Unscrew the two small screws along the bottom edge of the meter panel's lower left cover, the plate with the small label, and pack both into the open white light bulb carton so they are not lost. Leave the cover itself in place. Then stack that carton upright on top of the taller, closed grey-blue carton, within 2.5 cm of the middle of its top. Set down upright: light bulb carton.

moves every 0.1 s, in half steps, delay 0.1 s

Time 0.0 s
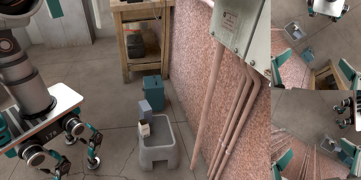C537 R473518327500600500426500567144e494466408 L441518495500600500426500567144e366461534

hold
Re505510498
Re513526494
Re517536487
R508492507496500499460
R520476520486498497460e497538542
R541456539470494495460e482560589
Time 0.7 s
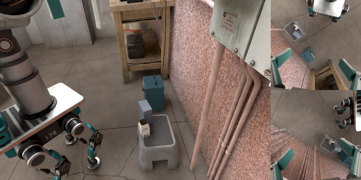C537 R473518327500600499426500567132e496470407 L441518495500600500426500567144e366461534

R562438557450490492460e467600624
R577436562437486492460
R579446559429482491460
R576460549427478495460
R574474542426474498465
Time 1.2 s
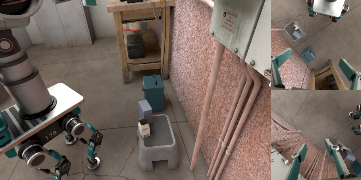C537 R485507337506594466422526557057e489492429 L441518495500600500426500567144e366461534

R573484540426468505500
R571496539426462509500
R573510540428456516500
R575524540430448521500
R582542545435440527500
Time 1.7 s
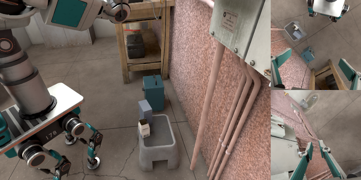C537 R500503346518564425412545517022e477536434 L441518495500600500426500567144e366461534

R584558550441430532500e403668411
R590574557450424531500
R599584562458422527500
R607590569466422522500
R612594573473422516500
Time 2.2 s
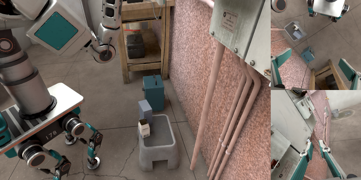C537 R518515357547536420412522458022e457571415 L441518495500600500426500567144e366461534

R608598576479420509500
R600602575484420503500
R585602572487420495500e438520239
R564596568491422488500
R540584564496426482500
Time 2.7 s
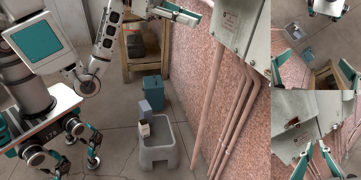C537 R540536372582527450447505415022e445585374 L441518495500600500426500567144e366461534

R516566561501430473500
R497548554505438470500
R489532547505448468500
R489518536507460470500
R492512527506472477500
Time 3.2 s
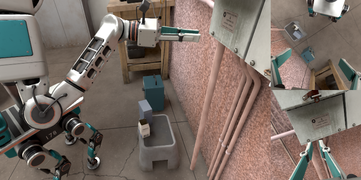C537 R544550384599511493492509401022e424579336 L441518495500600500426500567144e366461534

R496506516504484484500
hold
hold
R500500500500498500500
hold
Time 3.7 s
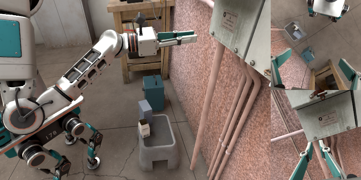C537 R543552388600500505505511401022e416578332 L441518495500600500426500567144e366461534

hold
hold
R518498502
R537498505500502500500
R555496507
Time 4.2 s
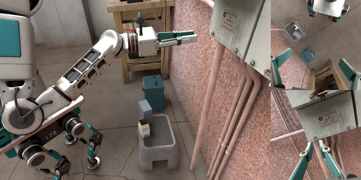C537 R543552388600500506506511401022e417577331 L441518495500600500426500567144e366461534

R559496507500502500500
R549496505500502500500
R535498502
hold
R508500501
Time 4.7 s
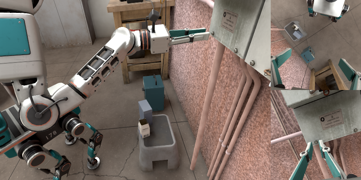C537 R553551389600500504504511401022e427578334 L441518495500600500426500567144e366461534

hold
hold
hold
R503500499
R505500498
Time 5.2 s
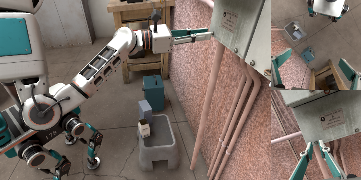C537 R554551389600500504504511401022e428578334 L441518495500600500426500567144e366461534

R509500499
R511500500
R513500500
R513500500
R513500500
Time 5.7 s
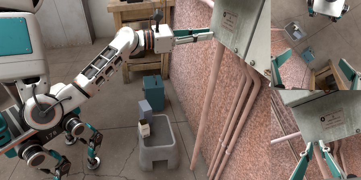C537 R556551389600500504504511401022e430577334 L441518495500600500426500567144e366461534

R511500500
R511500500
R511500500
R513500500
R500500500
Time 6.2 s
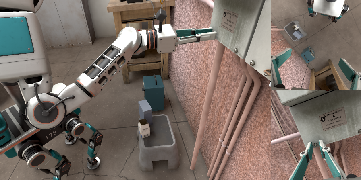C537 R558551389600500504504511401022e432577335 L441518495500600500426500567144e366461534

hold
hold
hold
hold
hold
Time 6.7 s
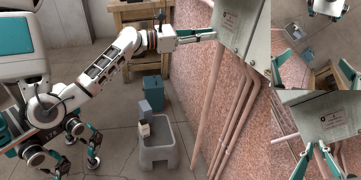C537 R558551389600500504504511401022e432577335 L441518495500600500426500567144e366461534

R499500502
R497500501500500500478
hold
hold
hold
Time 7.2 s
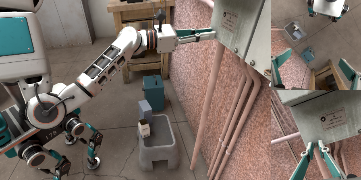C537 R558551389600500504504511401012e431577335 L441518495500600500426500567144e366461534

R499500502494500500500
R499500502456500499500
R499500502412500495500
R500500500378500496500
R500500500365500495500
